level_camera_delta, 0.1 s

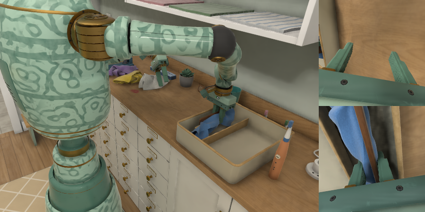R 260 545 868, 0 100 0, -57 0 82, 20. L 34 489 1104, 24 78 -57, -30 62 73, 70. Base. Camera 600, 2 49 87, 100 -3 0

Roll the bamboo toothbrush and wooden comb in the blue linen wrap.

R501508498500500500496 L500500500500500500500 B500500500
